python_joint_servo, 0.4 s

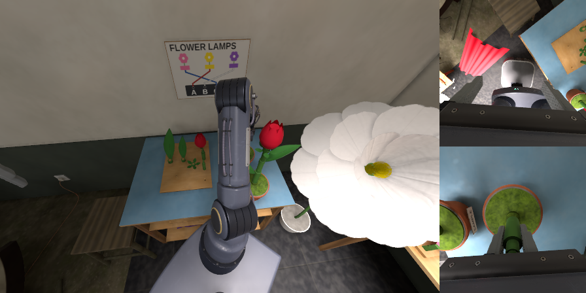R joints 33 27 -45 90 17 51 -123, 234 -623 176, 0 1 -100, 67 -74 0, 27. L joints -34 22 -3 59 -17 109 27, 432 108 537, 0 0 -100, 0 -100 0, 110. Torso joints 532. Base. Head -55 48. Camera 17 -66 804, 38 -54 -75, -82 -57 0
right.servo_j([0.576, 0.478, -0.793, 1.577, 0.300, 0.894, -2.139])
right.gripper.move(0.027)
left.servo_j([-0.590, 0.387, -0.058, 1.031, -0.293, 1.895, 0.464])
left.gripper.move(0.110)
torso.move(0.532)
base.move(0.000, 0.000, 0.000)
head.move(-0.962, 0.843)

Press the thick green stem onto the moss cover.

right.servo_j([0.595, 0.500, -0.777, 1.581, 0.316, 0.869, -2.151])
right.gripper.move(0.014)
